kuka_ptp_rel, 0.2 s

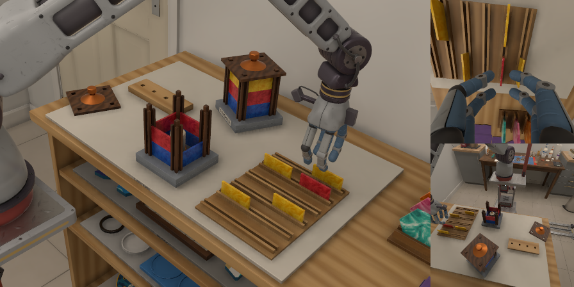R joints 28 51 80 0 49 -35, 789 -315 980, -1 1 -100, 99 11 -1, 25, tips 19 -20 146, 18 21 146, -18 20 146, -18 -20 146. Torso joints 534. Camera -44 -733 1624, 62 54 -57, 68 -73 5

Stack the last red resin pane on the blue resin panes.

PTP_REL {A1 0.15, A2 2.23, A3 0.20, A4 0.33, A5 -2.73, A6 4.00}
GRIP(25.2)
